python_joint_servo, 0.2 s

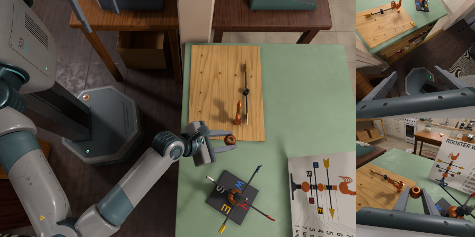R joints 77 70 -78 110 -129 51 47, 726 -420 1008, 77 7 -63, 9 -100 0, 38. L joints 126 43 -96 143 -67 56 60, 358 58 1129, 7 -43 -90, -64 -71 29, 128. Torso joints 690. Base. Camera 571 -558 1780, -1 30 -95, 99 -15 -6
right.servo_j([1.344, 1.217, -1.369, 1.929, -2.254, 0.894, 0.825])
right.gripper.move(0.038)
left.servo_j([2.199, 0.745, -1.678, 2.495, -1.174, 0.981, 1.056])
left.gripper.move(0.128)
torso.move(0.690)
base.move(0.000, 0.000, 0.000)

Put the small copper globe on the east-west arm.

right.servo_j([1.389, 1.262, -1.329, 1.862, -2.179, 0.936, 0.766])
right.gripper.move(0.028)
